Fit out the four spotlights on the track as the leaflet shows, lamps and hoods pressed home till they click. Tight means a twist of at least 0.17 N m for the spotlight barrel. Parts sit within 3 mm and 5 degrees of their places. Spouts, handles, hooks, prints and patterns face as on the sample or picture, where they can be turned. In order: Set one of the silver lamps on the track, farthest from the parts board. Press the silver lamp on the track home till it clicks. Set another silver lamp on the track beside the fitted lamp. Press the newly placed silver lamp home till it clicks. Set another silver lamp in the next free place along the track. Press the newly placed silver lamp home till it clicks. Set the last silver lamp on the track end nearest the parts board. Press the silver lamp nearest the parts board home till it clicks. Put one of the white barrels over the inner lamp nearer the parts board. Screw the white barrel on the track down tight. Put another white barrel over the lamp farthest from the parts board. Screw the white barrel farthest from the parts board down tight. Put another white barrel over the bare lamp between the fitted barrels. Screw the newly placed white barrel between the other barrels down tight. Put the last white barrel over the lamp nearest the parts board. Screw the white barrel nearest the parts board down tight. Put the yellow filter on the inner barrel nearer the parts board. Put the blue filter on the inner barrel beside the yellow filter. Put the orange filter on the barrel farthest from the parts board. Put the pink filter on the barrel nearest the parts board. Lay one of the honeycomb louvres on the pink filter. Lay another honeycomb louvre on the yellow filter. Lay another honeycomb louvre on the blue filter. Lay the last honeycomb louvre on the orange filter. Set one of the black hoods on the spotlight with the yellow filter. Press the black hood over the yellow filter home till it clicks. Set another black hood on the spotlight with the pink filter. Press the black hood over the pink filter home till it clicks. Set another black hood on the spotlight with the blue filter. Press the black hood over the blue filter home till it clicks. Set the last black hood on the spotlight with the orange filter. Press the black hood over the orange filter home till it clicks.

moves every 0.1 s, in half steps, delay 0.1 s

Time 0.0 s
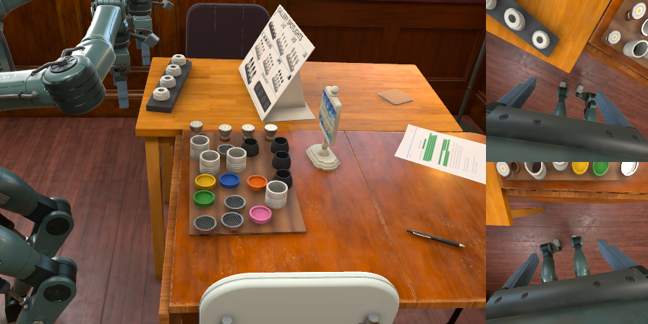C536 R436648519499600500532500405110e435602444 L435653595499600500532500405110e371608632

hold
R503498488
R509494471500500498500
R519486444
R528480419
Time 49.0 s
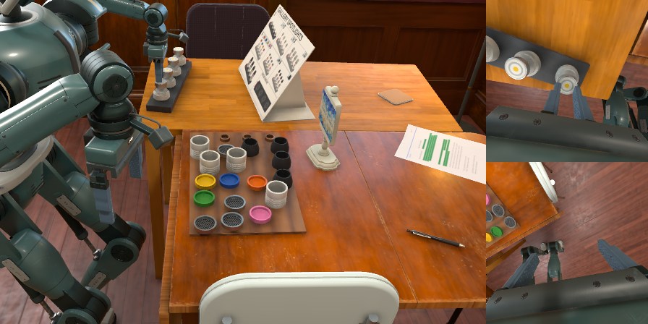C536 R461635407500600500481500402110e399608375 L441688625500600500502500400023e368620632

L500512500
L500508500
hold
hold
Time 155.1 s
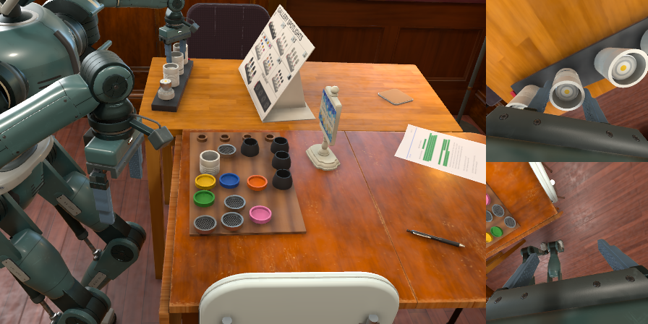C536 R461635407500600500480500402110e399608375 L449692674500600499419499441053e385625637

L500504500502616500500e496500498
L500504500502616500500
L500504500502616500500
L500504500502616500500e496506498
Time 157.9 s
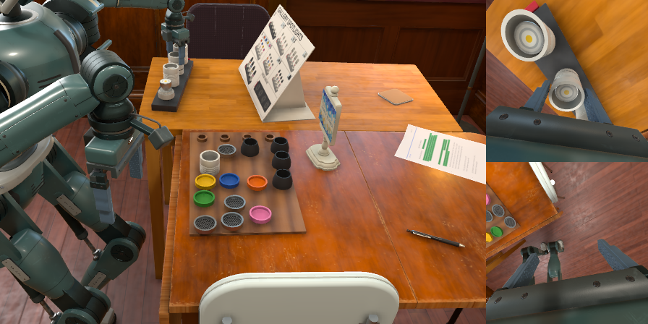C536 R461635407500600500480500402110e399608375 L449692674500600500581500441060e385625637

L500500500498384498500e500502500
L500500500500384500500
L500500500500384500500e498506498
L500500500500386498500
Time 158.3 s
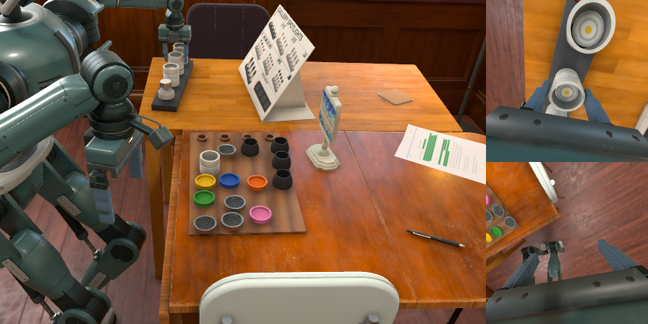C536 R461635407500600500481500402110e399608375 L449692674500600500598500521060e385625637

L500500500500384498500
L500500500500384500500
L500500500500384498500e500508500
L500500500500384498497
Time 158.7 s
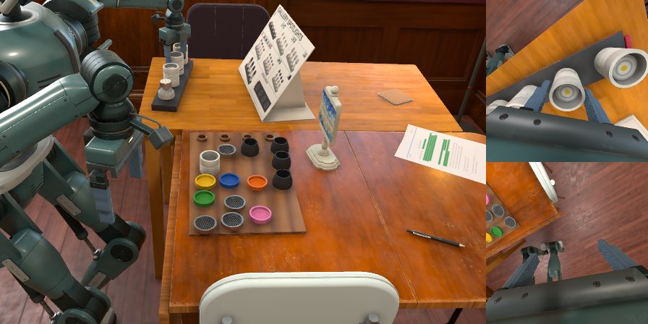C536 R461635407500600500481500402110e399608375 L449692674500600500551500586060e385626637

L500500500500384498500
L500500500498400500500
L500500500500476500496
L500500500500560500500e500506500
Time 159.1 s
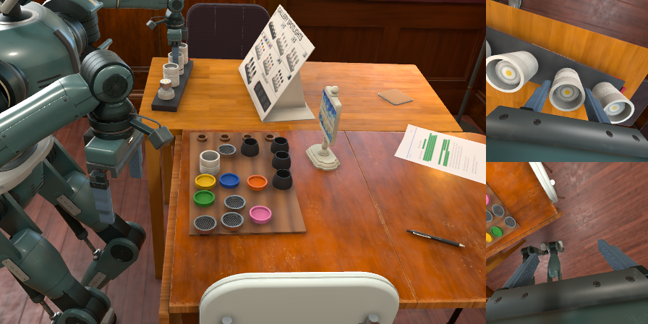C536 R461635407500600500481500402110e399608375 L449692674500600499480501598060e385626637

L500500500500606500497
L500500500500616500500
L500500500502616502497
L500500500502616502500e500498500
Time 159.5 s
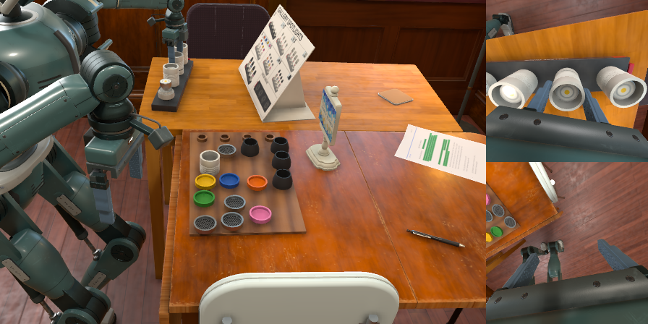C536 R461635407500600500480500402110e399608375 L449692674501600499551500586055e385625637

L500500500500616500500
L500500500500616500500
L500500500502616500500e502502502
L500500500502614500500
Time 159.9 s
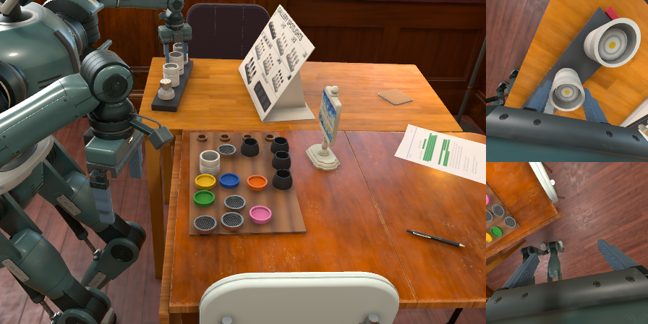C536 R461635407500600500480500402110e399608375 L449692674500600500598500520054e385625637

L500500500500614502500
L500500500500616502500e502502500
L500500500500616502500
L500500500500614500500
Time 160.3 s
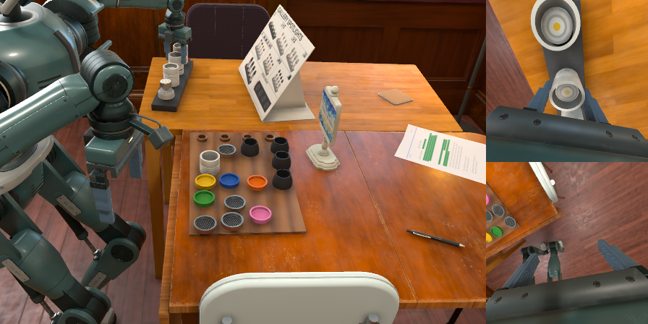C536 R461635407500600500481500402110e399608375 L449692674500600499581499441054e385626637

L500500500502616500500
L500500500502616502500e500498500
L500500500502618502500
L500500500502616502500e500504500
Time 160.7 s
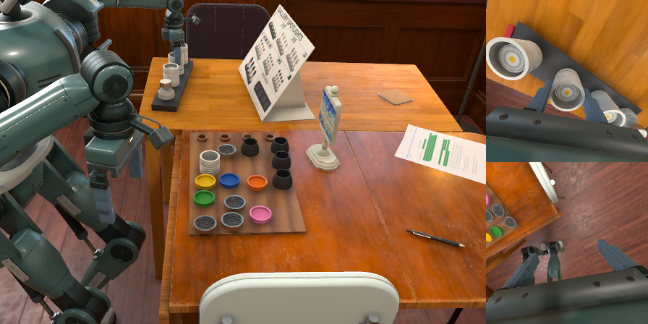C536 R461635408500600500481500402110e399608375 L449692674500600499511499401054e385625637

L500498500502616502500
L500498500502616502500
L500498500502616500500e502500502
L500498500500616500500
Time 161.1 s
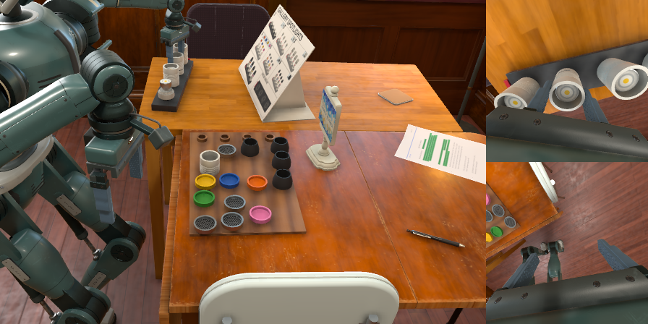C536 R461635408500600500480500402110e399608375 L449692674500600500434500425054e385625637

L500498500500616500500
L500498500502616500500e496500498
L500498500502616500500
L500498498502616500500
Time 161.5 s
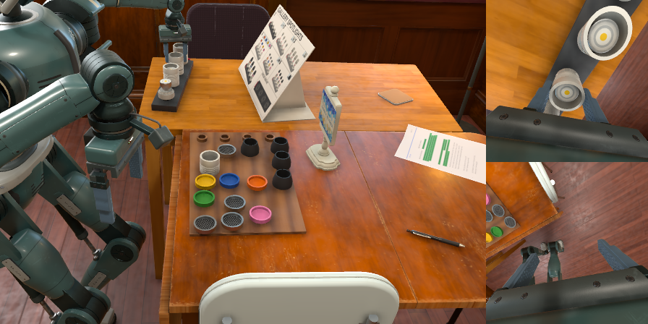C536 R461635408500600500481500402110e399608375 L449692674500600499400500499054e385625637

L500498498502616502500e502502502
L500498498500608502500
L500498500500570500500
hold
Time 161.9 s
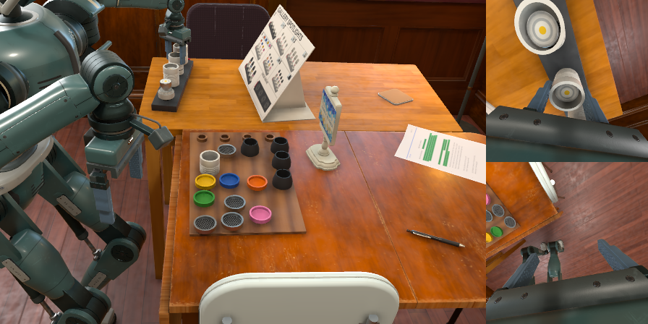C536 R461635408500600500481500402110e399608375 L449692674500600499428500570054e385625637

L500498500500504500500
hold
L500498500500492500507
L500498500500454500500
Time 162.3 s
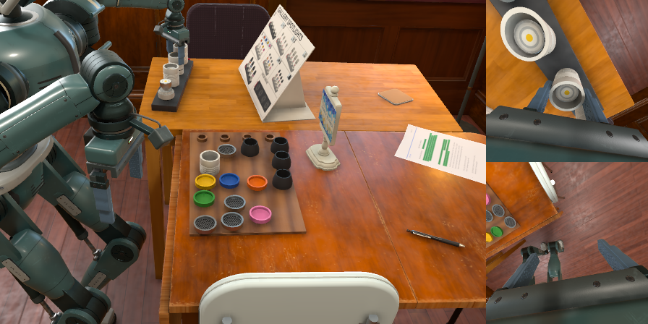C536 R461635408500600500481500402110e399608375 L449692674500600499431501573054e385624637

L500498500500412500500
L500500500500390500500e498506498
L500500500500384498500
L500500500500384498500
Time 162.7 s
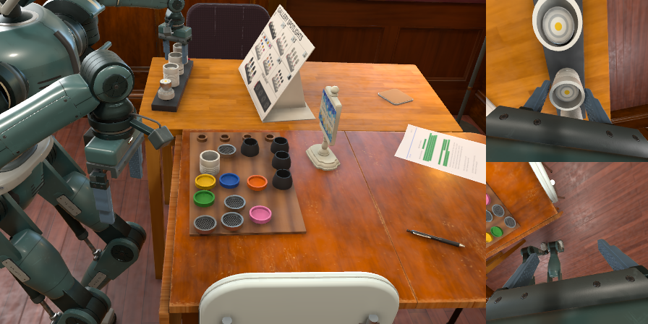C536 R461635407500600500480500402110e399608375 L449692674500600500402500519061e385625637

L498502500500384500500
L500500500498384500500e498502498
L500500500498386498500
L500500500500384498500
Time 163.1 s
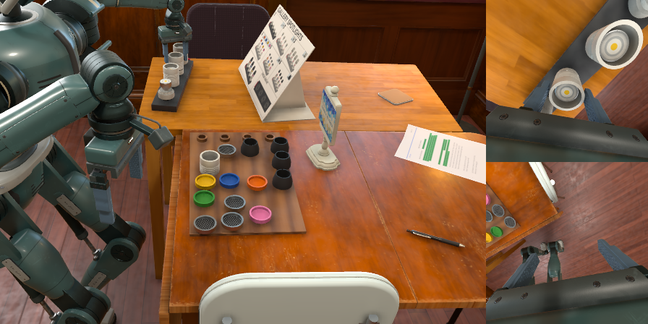C536 R461635407500600500480500402110e399608375 L449692674501600499420500440061e385625637

L500500500500384500500e500500500
L500500500500384500500
L502500500500384498500
L500500498498386498500e500502500
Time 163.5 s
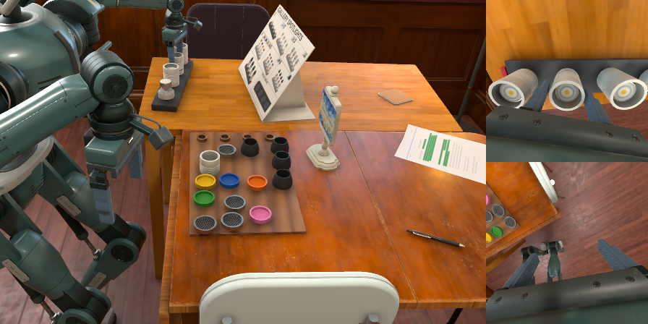C536 R461635407500600500481500402110e399608375 L449692674500600500491500400061e385624637

L500500500498386498500
L500500500500384500500e498506498
L500500500500384500500
L500500500498384498500
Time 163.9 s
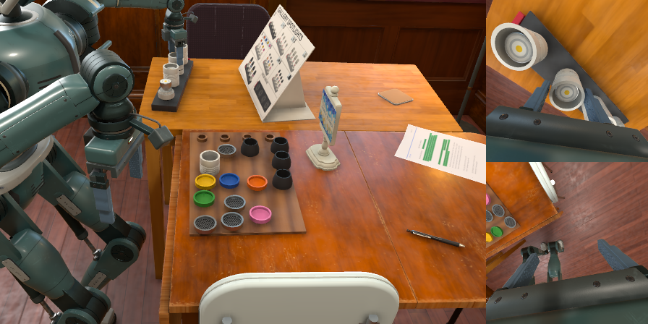C536 R461635407500600500481500402110e399608375 L449692674500600500567500426061e385625637

L500500500500384498500
L500500500500384500500e498504498
L500500500500384500500
L500500500498384498500
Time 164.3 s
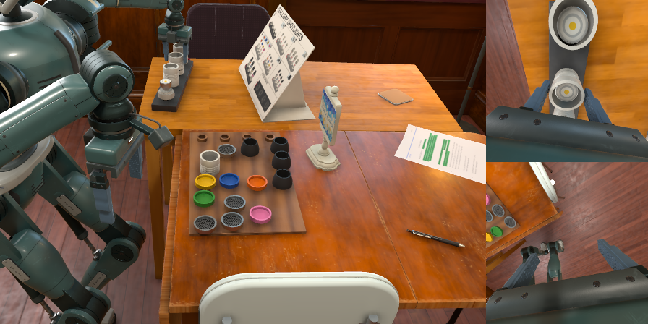C536 R461635407500600500480500402110e399608375 L449692674500600500600500500061e385626637

L500500500500384498500
L500500500500384498500e496504498
L500500500500386498500
L500500500498386500500
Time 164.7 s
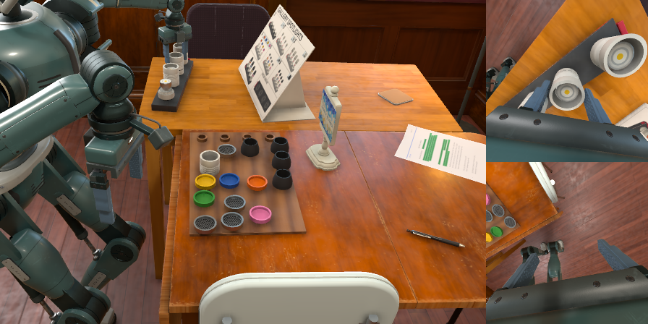C536 R461635407500600500480500402110e399608375 L449692674501600500567500574061e385626637

L500500500498384500497e502506500
L500500500500384498500
L500500500500400498497
L500500500500476500500
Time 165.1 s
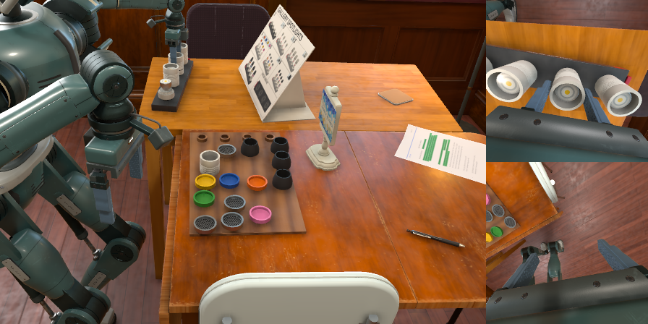C536 R461635407500600500480500402110e399608375 L449692674501600500492500600055e385626637

L500500500500560502497
L500500500502606502500e500500500
L500500500502616500500
L500500500500616500500
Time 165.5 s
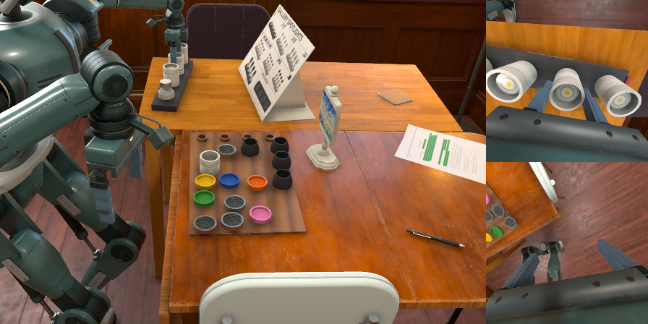C536 R461635408500600500481500402110e399608375 L449692674500600500532500595054e385626637

L500500500500616502500e498500498
L500500500502616502500
L500500500502616500500
L500500500500616500500e500502500
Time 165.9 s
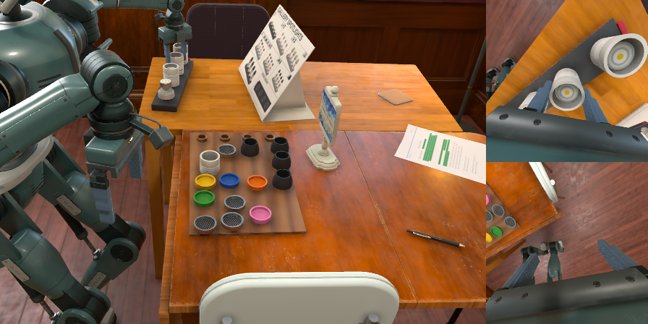C536 R461635407500600500481500402110e399608375 L449692674500600500592500540054e385625637

L500498500500616502500
L500498500500616500500
L500500500502616500500
L500500500502616500500e498500500
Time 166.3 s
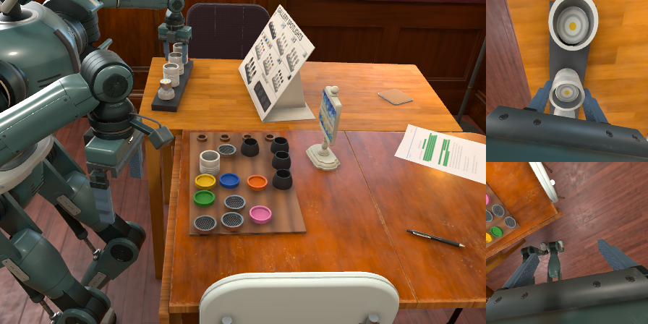C536 R461635407500600500481500402110e399608375 L449692674501600499591499459054e385625637

L500500500500616502500
L500498500500614502500
L500498500500616502500e502504500
L500498500502616500500
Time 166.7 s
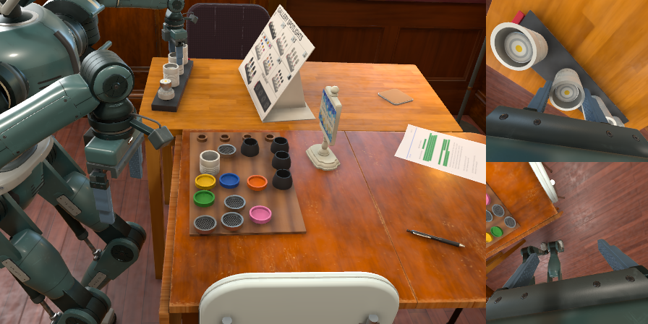C536 R461635408500600500481500402110e399608375 L449692674500600499531499405054e385625637

L500498500502616500500
L500498500502616502500
L500498500502616502500e500498500
L500498500502616502500
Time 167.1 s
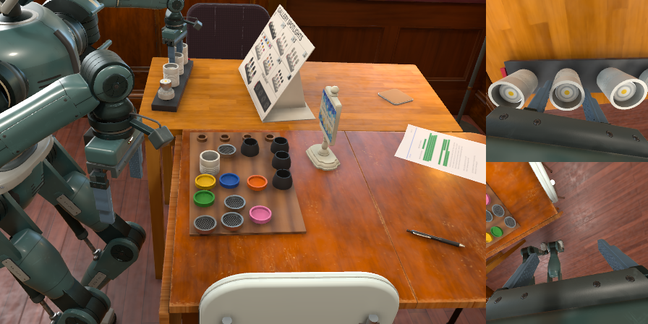C536 R461635408500600500481500402110e399608375 L449692674500600499451500413054e385625637

L500498500502616500500
L500498500500616500500e500502500
L500498500500616500500
L500498500502616500500
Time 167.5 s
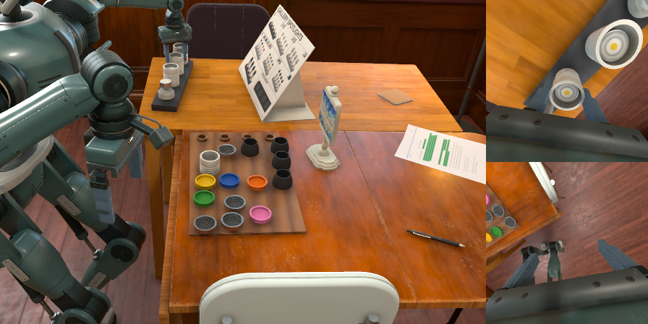C536 R461635407500600500480500402110e399608375 L449692674500600499402500478054e385625637

L500498500502616500500e496500498
L500498500502616500500
L500498500500608500500
L500498500500570500500
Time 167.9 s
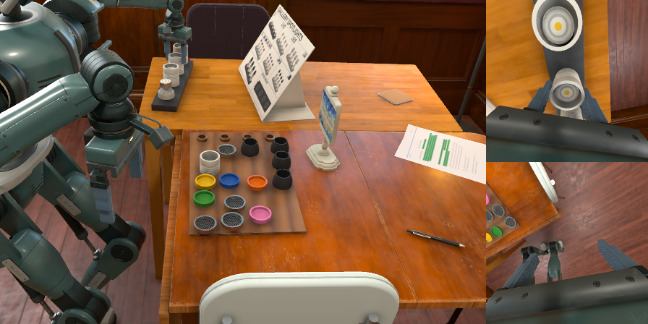C536 R461635408500600500481500402110e399608375 L449692674501600500418501557054e385624637

L500498500500528500500
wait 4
L500498498
hold
hold
L500498498500456500507e500508500
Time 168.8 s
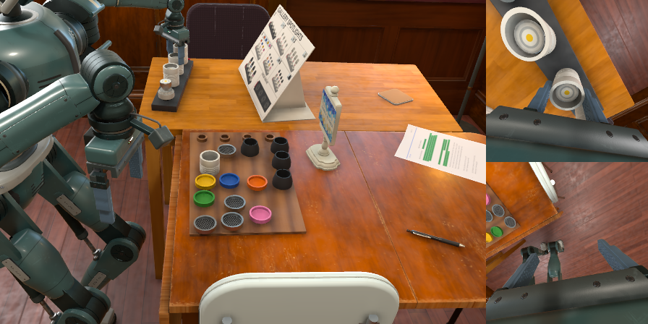C536 R461635408500600500481500402110e399608375 L449692674501600499432501573054e385624637

L500498498500412500500
L500498500500390500500
L498500500500388500500
L500500500500388498500e496504498
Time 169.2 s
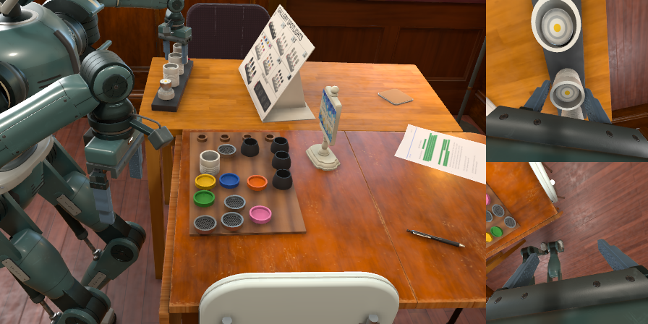C536 R461635407500600500480500402110e399608375 L449692674500600500402500522061e385624637

L500500500500390498500
L500500500498388498500
L500500500498388500500
L500500500500390500500e500502500
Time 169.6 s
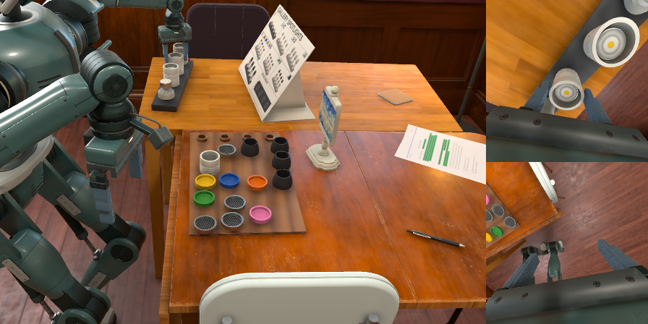C536 R461635407500600500481500402110e399608375 L449692674501600499417500445061e385624637

L500500500500388500500
L500500500500388498500
L500498500500390498497e500504500
L500500500500390500496
